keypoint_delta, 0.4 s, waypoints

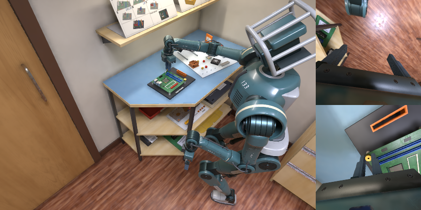R 59 837 1135, 0 100 0, 53 0 -85, 16. L 158 1027 541, 0 100 0, -31 0 -95, 110. Base. Camera 1697, -1 73 68, 100 2 0

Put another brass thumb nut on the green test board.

R499501500488500510512500491 L500500500
